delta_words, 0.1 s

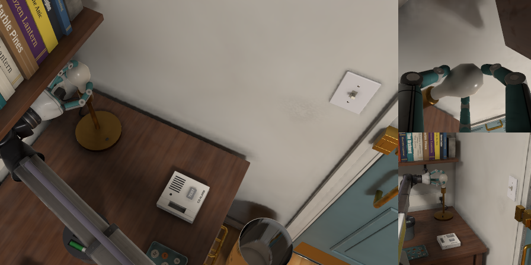R -286 846 640, 59 0 81, 70 -50 -51, 63, tips 0 -38 146, 35 21 147, -34 21 146. Camera 1161, 4 87 49, 100 -4 0

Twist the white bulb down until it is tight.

R down 1 ccw 6 open 1t500498500i500500499m497501500
